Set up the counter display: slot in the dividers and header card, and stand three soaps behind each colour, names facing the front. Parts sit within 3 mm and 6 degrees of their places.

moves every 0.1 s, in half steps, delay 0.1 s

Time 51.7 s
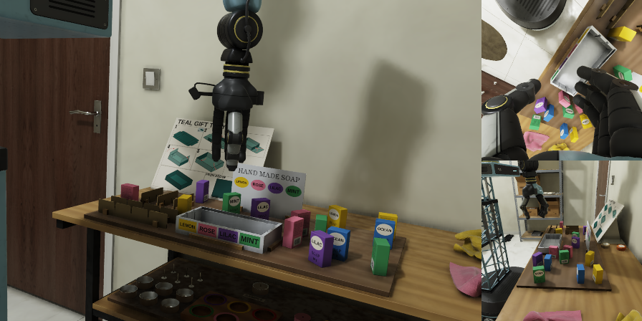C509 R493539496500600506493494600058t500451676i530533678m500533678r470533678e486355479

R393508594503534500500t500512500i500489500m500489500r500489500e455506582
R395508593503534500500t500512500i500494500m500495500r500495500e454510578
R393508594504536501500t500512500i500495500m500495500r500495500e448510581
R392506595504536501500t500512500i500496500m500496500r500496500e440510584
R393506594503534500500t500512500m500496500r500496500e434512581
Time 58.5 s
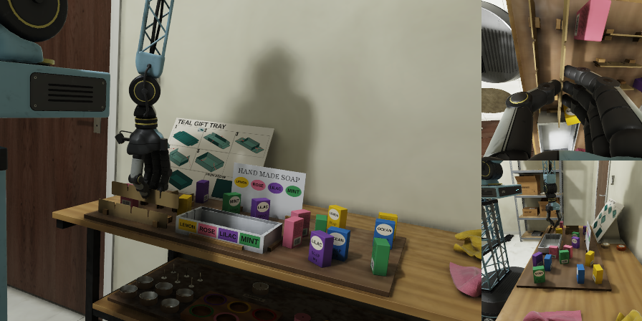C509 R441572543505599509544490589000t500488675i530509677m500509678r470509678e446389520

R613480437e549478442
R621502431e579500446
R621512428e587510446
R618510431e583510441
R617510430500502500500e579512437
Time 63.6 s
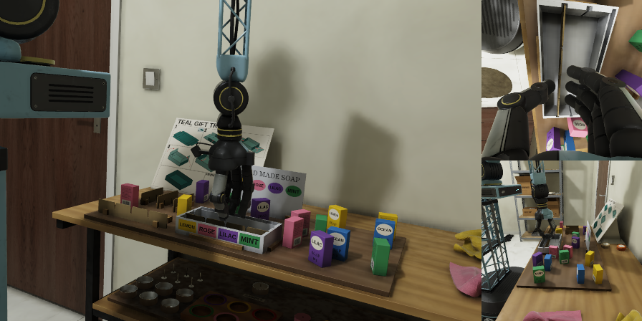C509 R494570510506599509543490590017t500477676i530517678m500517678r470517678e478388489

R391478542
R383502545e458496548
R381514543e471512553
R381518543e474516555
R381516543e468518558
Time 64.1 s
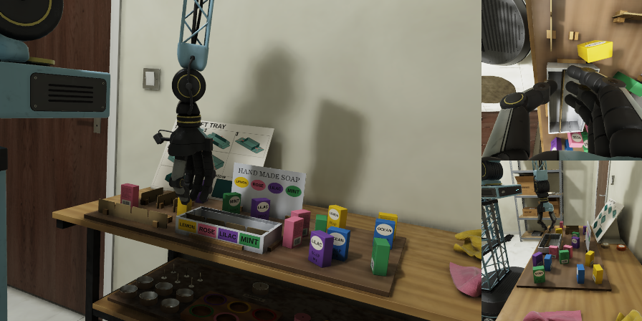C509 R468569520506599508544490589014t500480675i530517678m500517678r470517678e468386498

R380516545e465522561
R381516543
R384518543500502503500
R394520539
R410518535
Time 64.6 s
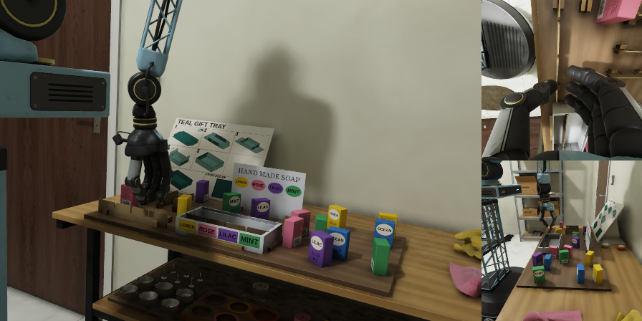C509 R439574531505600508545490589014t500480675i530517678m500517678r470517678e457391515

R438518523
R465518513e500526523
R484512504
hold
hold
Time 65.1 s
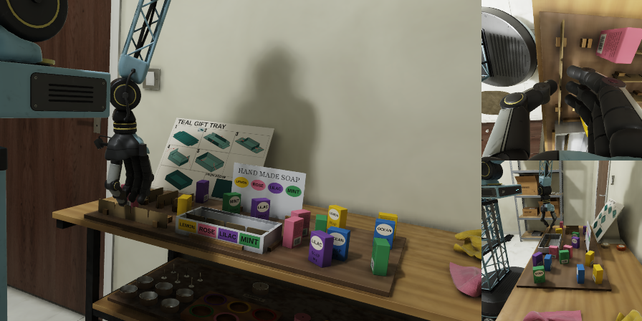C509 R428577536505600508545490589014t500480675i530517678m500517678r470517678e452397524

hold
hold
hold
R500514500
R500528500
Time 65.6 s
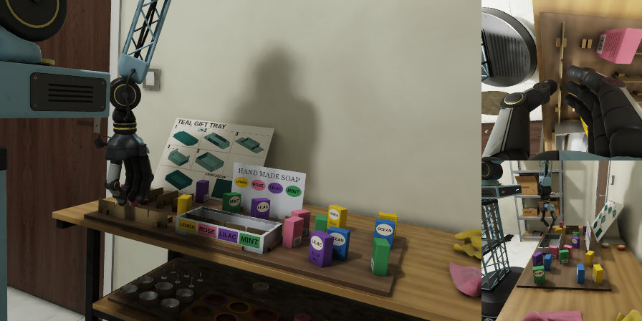C509 R428577535505600509545490589014t500480675i530517678m500517678r470517678e452397524

R500536500
R500532500
R500520500501498499500
hold
hold
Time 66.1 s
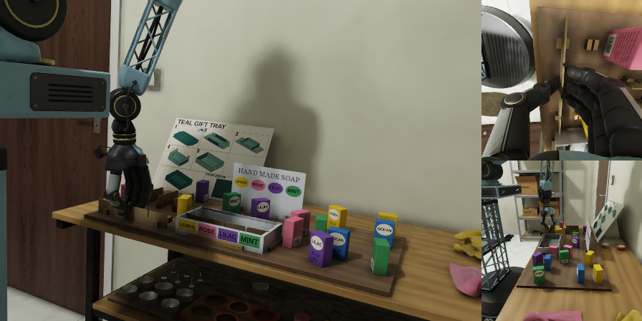C509 R428584536505599509544490589014t500480675i530517678m500517678r470517678e457405527

hold
Rt500503500i500497500m500496500r500496500
Rt500504500i500496500m500495500r500495500
Rm500495500r500495500
Rt500504500i500496500m500495500r500495500
Rt500504500i500496500m500495500r500495500
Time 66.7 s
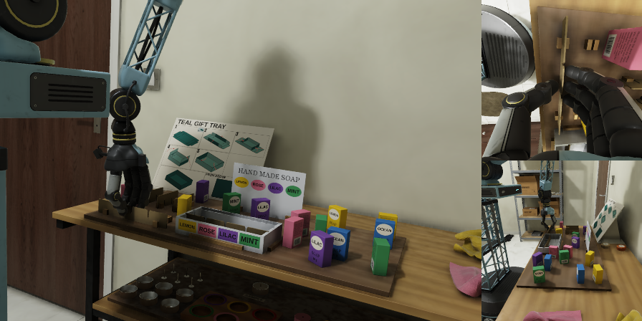C509 R428584536505599509544490589006t500483675i530513678m500513678r470513678e457405527

Rt500504500i500496500m500495500r500495500
Rt500504501i500496501m500496500r500496500
Rt500501500i500501500m500499499r500499499
Rt500505498i500499499m500497498r500497498
Rt500509495i500496497m500494497r500495497
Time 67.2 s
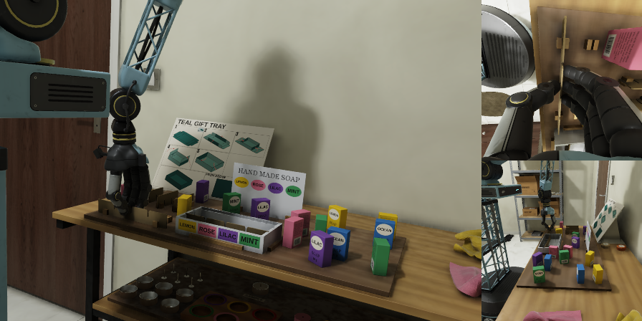C509 R428584536505599509544490589000t500486676i530510679m500509679r470509679e457405527

R500494500t500510495r500494497
R500478500t500510495i500495498m500493497r500493497
R503454500r500493498
R508430500
R532422493e452408444
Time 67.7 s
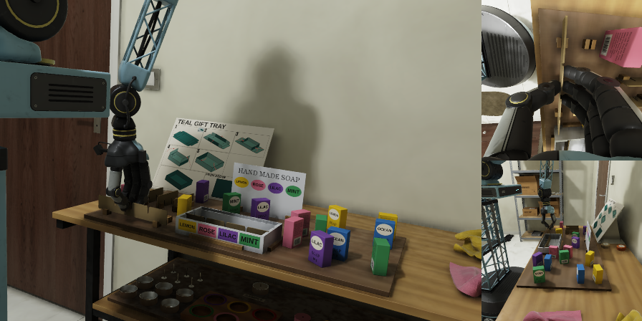C509 R428580536505599509544490589000t500488675i530509677m500509678r470508678e454400525

R571434483e477420435
R606454478e507444436
R621474474e525466443
R624484474e531480452
R626488472e531488460
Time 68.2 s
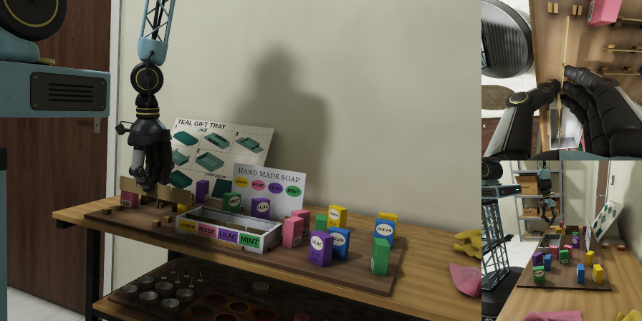C509 R446566531505599509544490589000t500488675i530509677m500509678r470508678e451383510

R626486472
R626488472
R624488471
R626488472
R612500475
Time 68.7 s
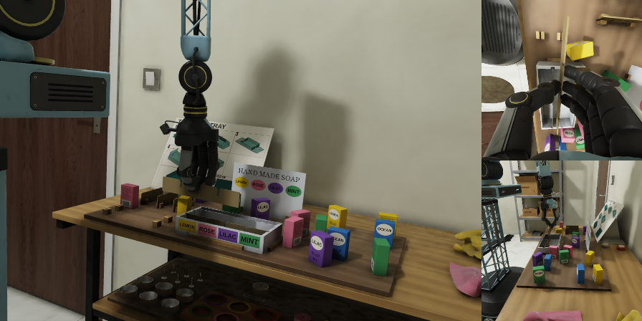C509 R477563524505600509544490589000t500488675i530509677m500509678r470508678e459381501

R590522480500502500500
R561538487
R531540494
R506530500
hold
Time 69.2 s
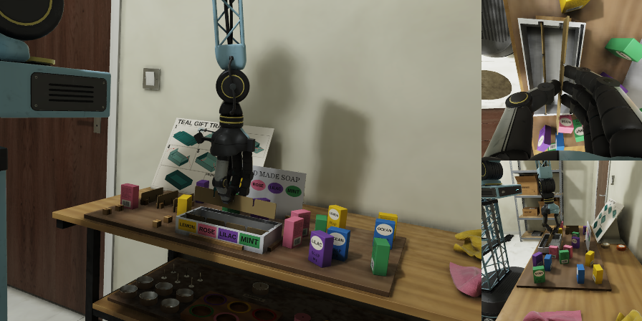C509 R497568520504600509545490589000t500488675i530509677m500509678r470508678e471387498

hold
hold
hold
R500506500501496501500
R500512500504494504500
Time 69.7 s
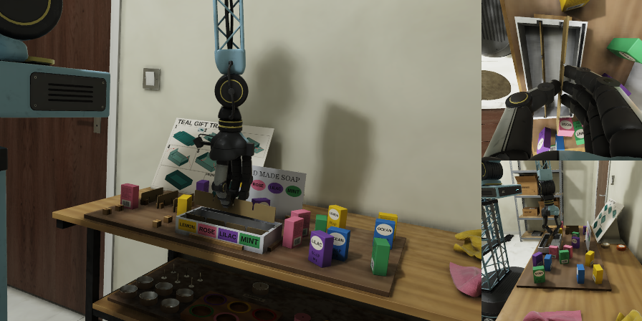C509 R497570520505600509545490589000t500488675i530509677m500509678r470508678e472389498

R501516499
R501516499503498503500
R500510500
R506504497
R506502497499500499500
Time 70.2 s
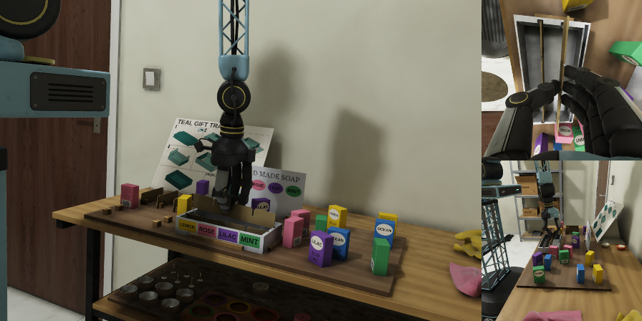C509 R497573520502599511542489590000t500488675i530509677m500509678r470508678e479392494

R500506500497500497500
R497508503497500494500
R496508501497500494500
R494506500497500494500
R493506501
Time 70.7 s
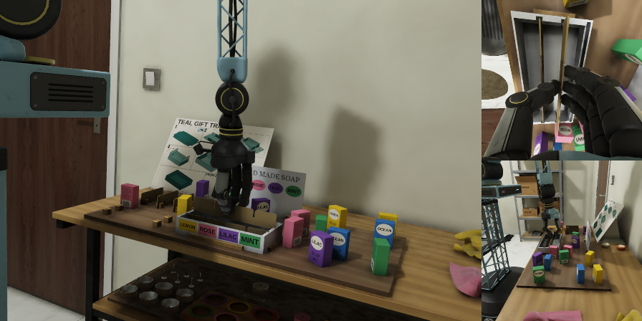C509 R497575520505599509542489590000t500488675i530509677m500509678r470508678e477393497

R496510501
R500516500
R500524500
R500528500
R500530500
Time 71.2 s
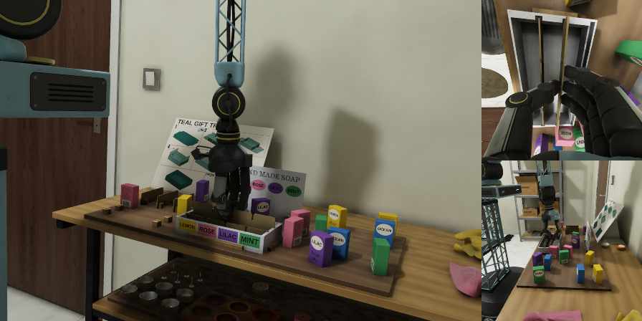C509 R496578520506599508542490590000t500488675i530509677m500509678r470508678e479396499

R501526499
R500518500
R500510500
R500506500
hold
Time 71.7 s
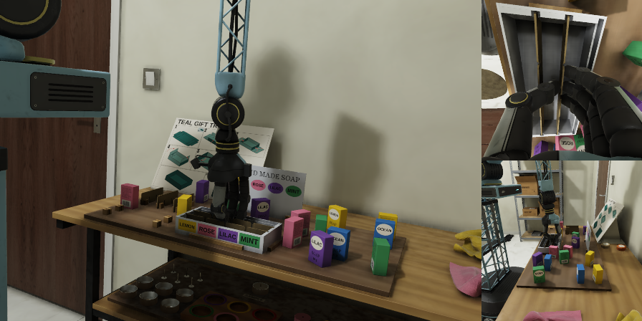C509 R497583520506599508542490590000t500488675i530509677m500509678r470508678e483401499

hold
R499500499t500507497i500497499m500495498r500495498
Rt500503499i500499499m500498499r500498499
Rt500499500i500501500m500501500r500501500
hold
R499498499t500499500m500501500r500501500
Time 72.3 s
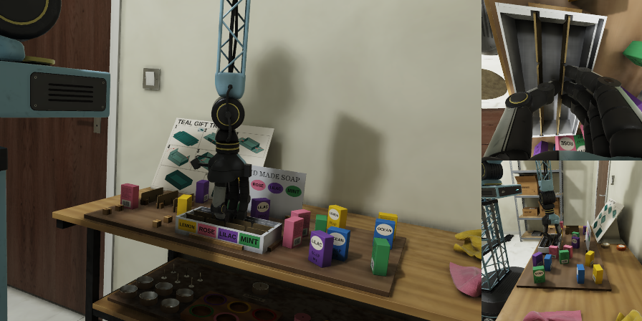C509 R497584520506599508542490590000t500487675i530511677m500510678r470509678e483401499

Rt500498500i500501500
Rt500496500i500503500m500503500r500503500
R501498499t500492500i500506500m500507499r500508499
R501490499t500490501m500507500
R499480499t500489501m500504500r500505500
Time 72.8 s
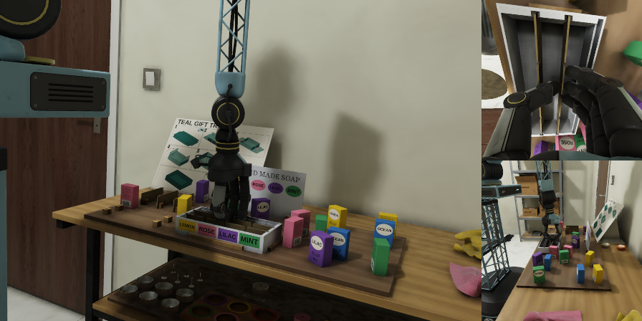C509 R497583520506599508542490590006t500485674i530515678m500515678r470514678e483401499

R499466499t500490501
R500458500t500494501
R501458501t500500501
R500470500t500504500
R499484501t500505500
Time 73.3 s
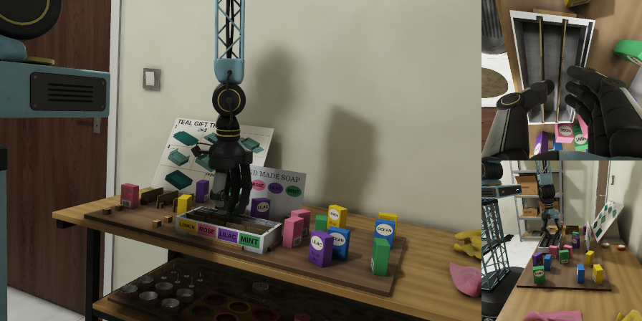C509 R497574520507599509542489590018t500475676i530517678m500517678r470518678e477393498

Rt500504500
hold
R501500499
hold
hold
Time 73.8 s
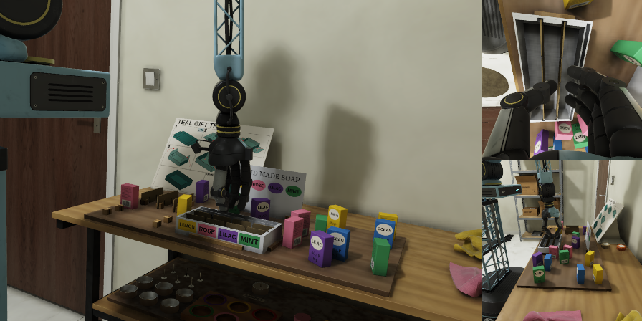C509 R496573520506599508542490590014t500480676i530517678m500517678r470518678e475392498

Ri500501501m500501500r500501500
Rt500490504i500516505m500511504r500515504
Rt500469508i500552505m500534507r500548506
Rt500447505i500583492m500555504r500580494
Rt500441498i500584477m500556497r500585478
Rt500456494i500556475m500542493r500552480
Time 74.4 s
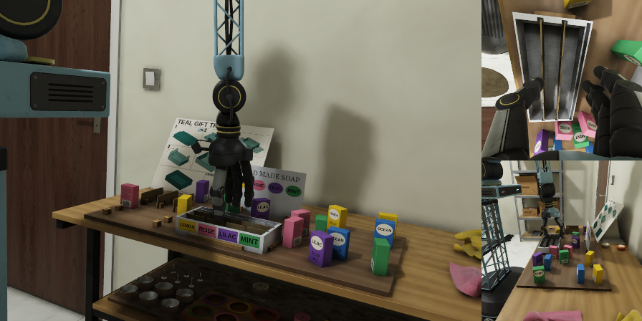C509 R496573520506599508542490590091t500445684i530582681m500559685r470579682e475392498

Rr500522487
Rt500485495i500512491r500514489
hold
R500498500t500497498m500499500
R500492500t500505499m500495500
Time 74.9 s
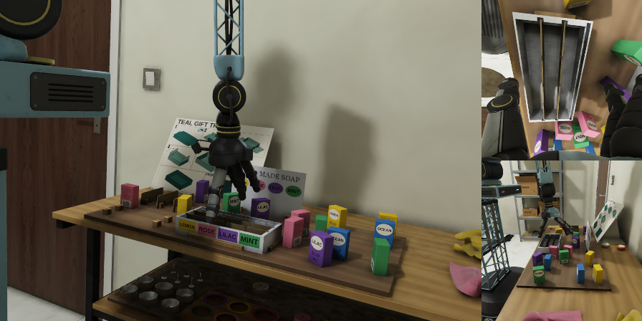C509 R497573520506599508542490590152t500408676i530625657m500590678r470624658e475392498

R499482501t500508500m500492500
R492470509500496500500t500510499m500491499
R482462519500492500500t500510499m500490499
R466464537500480500500t500509499m500490499e441472526
R452472551499468501500t500507500m500490500e437480536
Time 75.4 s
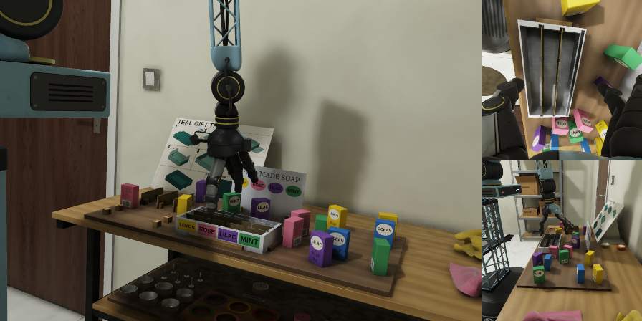C509 R494567522506599509538489592132t500421676i530625657m500576678r470624657e469387499

R440486564499458501500t500506500m500490500e442490541
R437494567499452501500t500506500m500489500
R434500570499450501500t500507499m500489500
R434502570499450501500t500508499m500489500
R434504570499450501500t500508500m500489500
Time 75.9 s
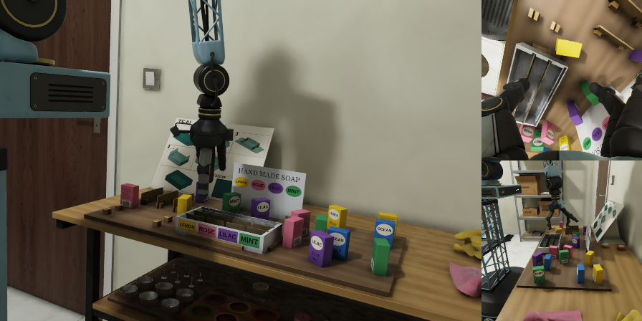C509 R479564538502600509501491600106t500430676i530625657m500560678r470624657e456385508

R434504570499450501500t500508500m500488500
R434504570500452500500t500509500m500488500
R434504570500452500500t500509500m500488500
R434504570500452500500t500509500m500488500
R435504568497450500500t500509500m500489500
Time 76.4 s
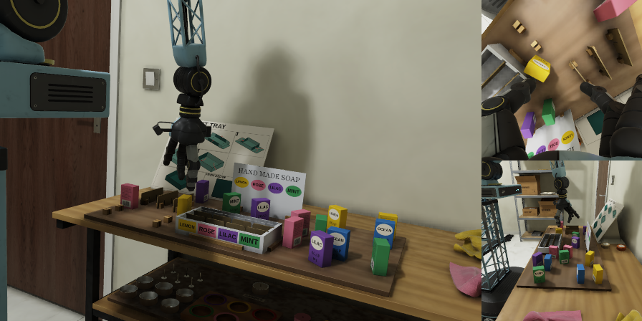C509 R463565556498600508459492591077t500442676i530625657m500543678r470624657e445387518

R434504570497450500500t500509500m500489500e449516540
R434504570500450500500t500510500m500488500e452516537
R434506570500450500500t500511500m500488500e458518534
R435512568500452500500t500512500m500489500e463524534
R438520565500456500500t500512500m500495500e468530536
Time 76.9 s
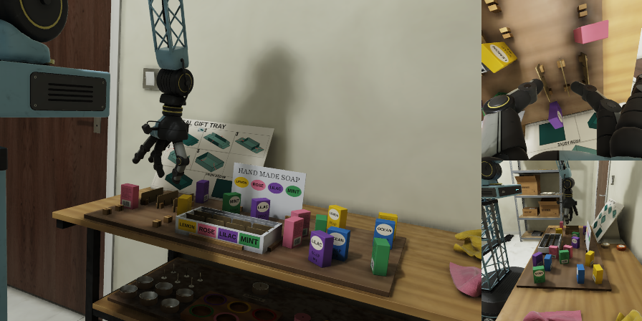C509 R445567575495600504422494562043t500457676i530625657m500524678r470624657e431393530

R444526557500462500500t500512500m500496500
R459536541500474500500t500512500
R473540527500486500500t500512500
R489536511t500501499m500497499
R496524504t500503499i500498502m500493498r500497503
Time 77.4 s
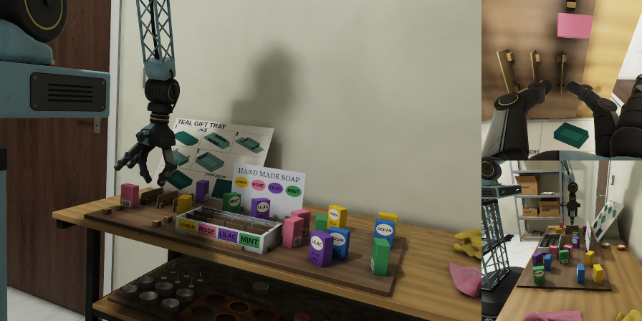C509 R436575585495600502411494545024t500472676i530625657m500520678r470624657e426400537

R500512500t500503500i500500499m500501500r500500499
hold
Rt500504500i500501499m500504501
Rt500501500m500499500r500503497
Rt500503499i500502498m500494498r500503497
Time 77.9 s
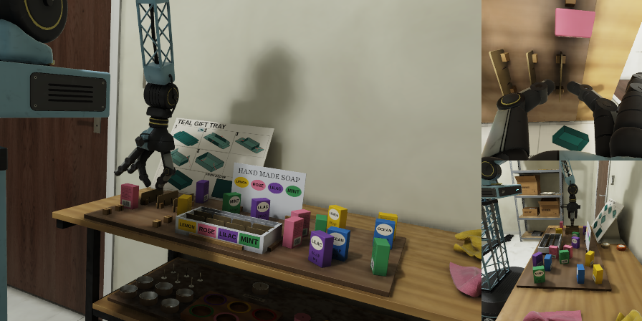C509 R435577585495600503411494545021t500475676i530621660m500520678r470620661e427403539

R501508499t500503500i500503497m500497500r500505495
R501522499t500504500
R500532500500498500500t500504500
R501536501t500501500m500499500r500505495
R501528501t500503499i500502498m500494498r500504497
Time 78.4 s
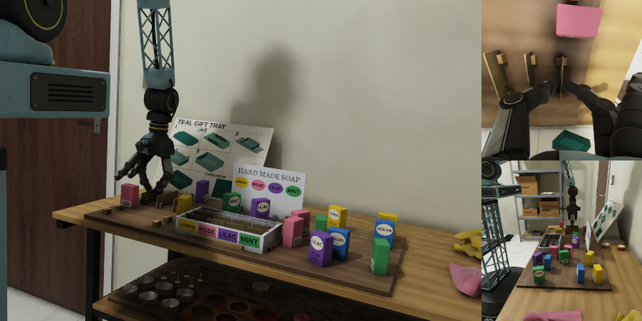C509 R436583585495600502411494544013t500480675i530621661m500516678r470619662e428407541

R500516500503500500500t500502500i500504496m500500501r500506495
Ri500504497m500498500r500505496
Rt500499501i500505496m500503501r500503497
Rt500500501i500505496
Rt500503501i500502498m500495498
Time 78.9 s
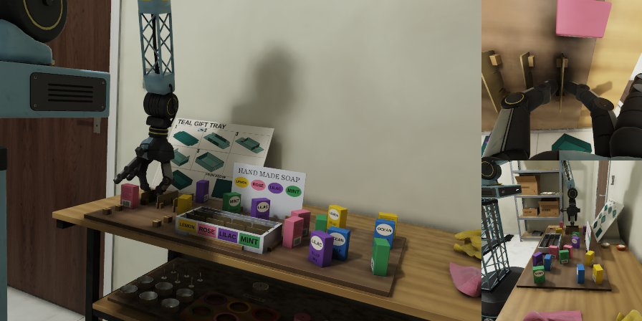C509 R436585585495600504411494544011t500481676i530624658m500515678r470624658e429408542

Rm500495498
Rt500504500m500495498
Rt500505499m500495498
hold
Rm500496499
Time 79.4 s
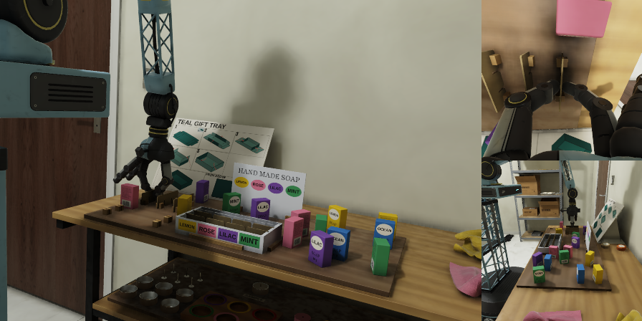C509 R436585585495600504411494544001t500485676i530625657m500509675r470625657e429408542

Rt500503500m500496499
Rt500504500m500495498
hold
Rt500505499
Rt500505498
hold
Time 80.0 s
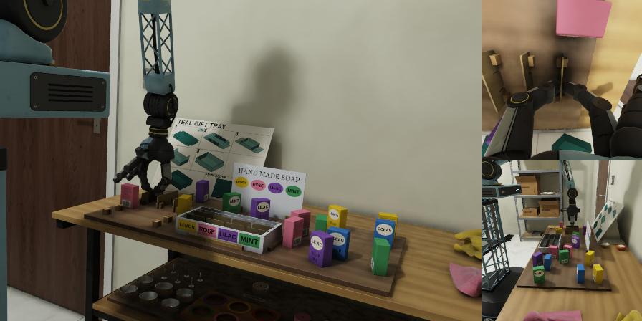C509 R436585585495600504411494544000t500487677i530625657m500509676r470625657e429408542

hold
R500484500
R501464499
R504430496
R511408486
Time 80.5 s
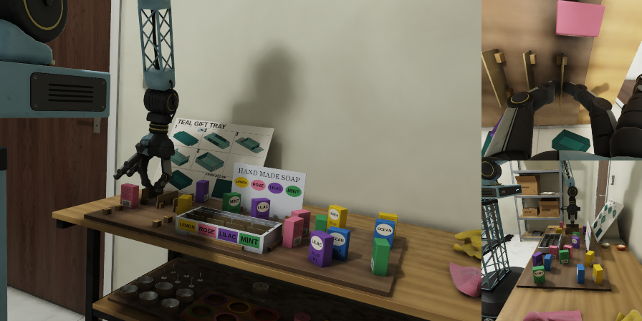C509 R436580585495600504411494544000t500487676i530625657m500509676r470625657e429406540

R535400467
R558410442e522424429
R580444422e545446435
R591478410e565470446
R597504402
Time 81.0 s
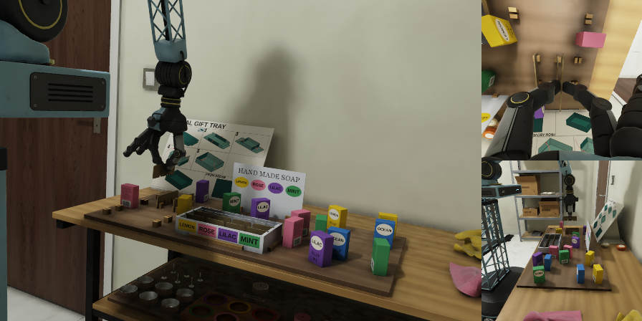C509 R448560572495600504410494544000t500487676i530625657m500509676r470625657e432388525

R600512402
R598512400
R597512402497500500500
R597512402
R597514402
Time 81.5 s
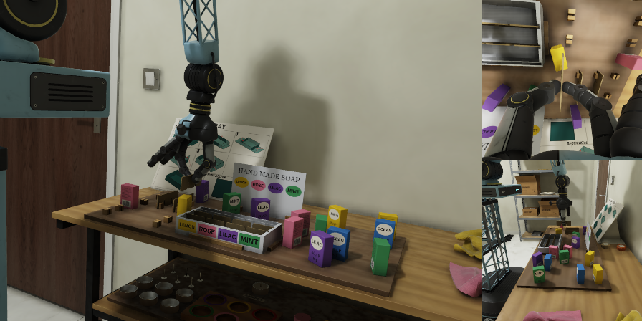C509 R472563548495600503410494544000t500487676i530625657m500509676r470625657e454386512

R597514402e576508437
R597512402500502500500e572510436
R596512403e570510432
R594512405e569512430
R588514410e562516435
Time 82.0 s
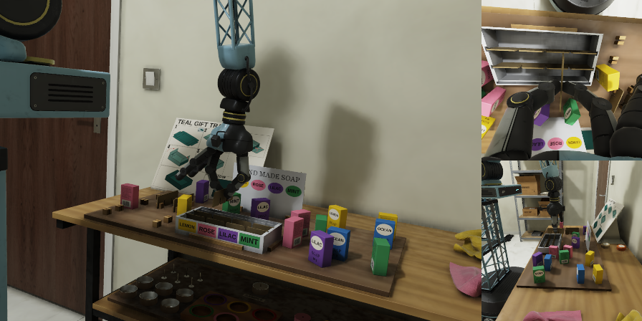C509 R496566523494600503411493544000t500487676i530625657m500509676r470625657e473388495

R579514420e551516443
R558514442e538516462
R535514462
R515508484
R504502496
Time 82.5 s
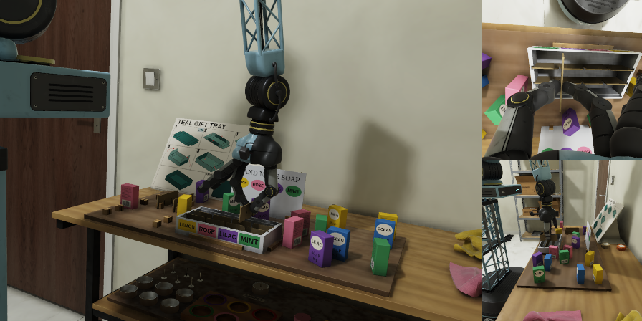C509 R511570508494600503411493545000t500487676i530625657m500509676r470625657e485392482

hold
hold
hold
R499500501499500496500
R499500504497500494500
R497502506497498492500
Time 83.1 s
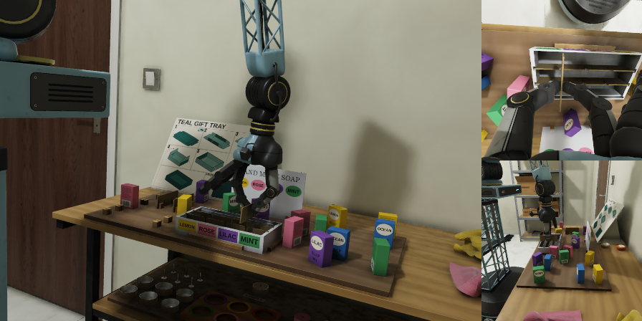C509 R511570507495600503411495545000t500487676i530625657m500509676r470625657e485392483

R497502503496498490500
R497508500
R499514501
R500518500
R500516500
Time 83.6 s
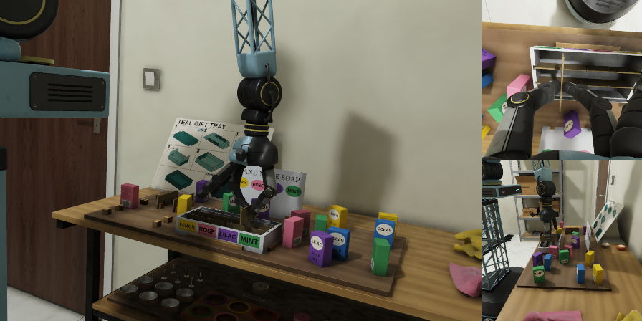C509 R511571508501600500410500544000t500487676i530625657m500509676r470625657e482392490

R499514499
R499516499
R500522497
R500526500
R500528500
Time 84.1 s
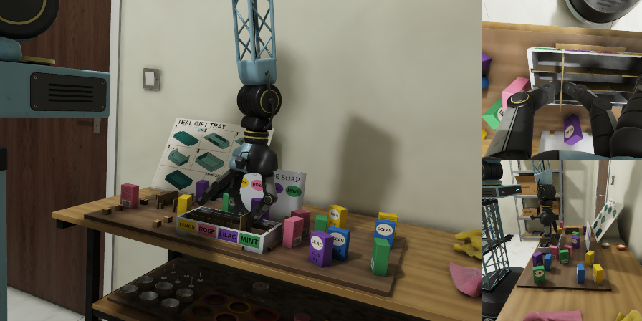C509 R511576508501600500410500544000t500487676i530625657m500509676r470625657e484396491

R500528500
R500524500
R500520500
R500514500
R500510500
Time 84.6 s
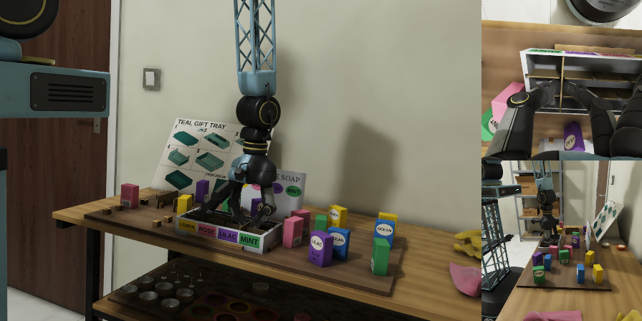C509 R511583508501600500410500544000t500487676i530625657m500509676r470625657e488402494

hold
hold
hold
Rt500500499m500496499
R500498500t500500499m500499500
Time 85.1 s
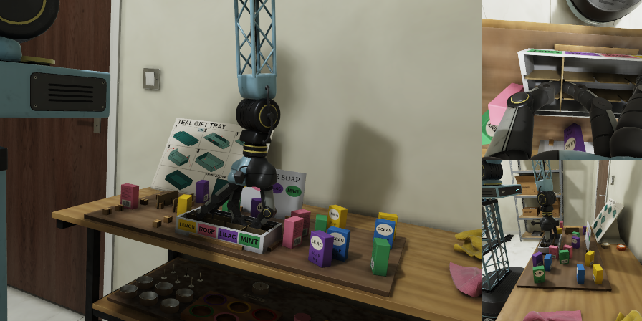C509 R511584508501600500410500544000t500487676i530625657m500509676r470625657e488402494

Rt500501500m500501500
Rt500501500
R499498499t500499500m500501500
R500496500m500501500
R500484500t500496500m500503500
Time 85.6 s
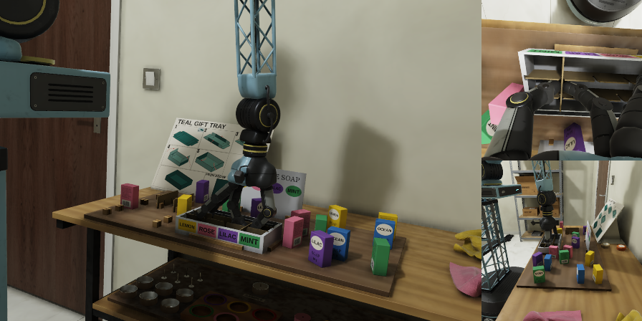C509 R511583508501600500410500544001t500486676i530625657m500511676r470625657e488402494

R499466501500504500500t500492500m500508501
R494436506500516500500m500508501
R487416513501534501500m500506501
R479416527501554501500m500503501
R465432538501570501500e422448527
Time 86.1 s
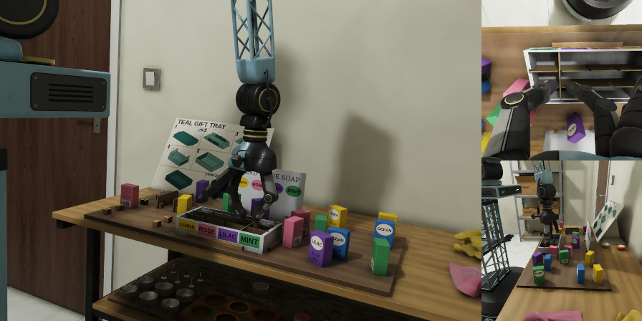C509 R509570510501600501418500558017t500478676i530625657m500519677r470625657e478389491

R457456553501578501500
R447476560501582501500
R445494561500580503500
R444504563501580501500
R444508565501580501500
